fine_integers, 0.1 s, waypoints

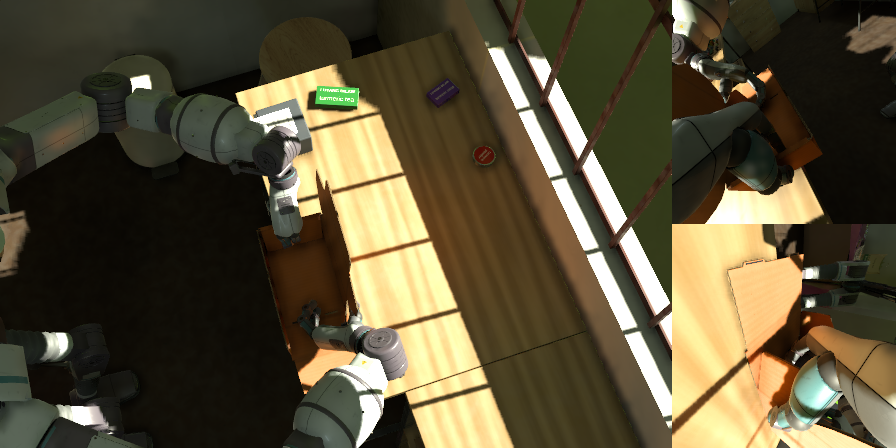R 732 -96 806, 21 84 -51, -96 7 -27, 63, tips 21 16 153, 30 100 154, 6 100 154. L 683 117 823, 1 15 -99, 5 99 15, 7, tips 22 -44 152, 23 -87 154, 9 -55 88. Base. Camera 618 -657 2644, 9 38 -92, 95 -30 -3
73221,-9555,80578,-15876,14697,5943,6350,2126,1610,15344,2982,10004,15432,578,9995,15433,68285,11737,82284,722,31250,2422,654,2239,-4369,15159,2261,-8665,15438,852,-5461,8795,0,0,0

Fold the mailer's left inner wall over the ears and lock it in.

72987,-9498,78865,-16053,14645,5598,6827,2114,1926,15323,4076,11814,15406,579,9924,15462,68425,11804,82248,728,31349,842,252,2184,-4518,15142,2273,-8316,15398,849,-5444,8886,8,21,5
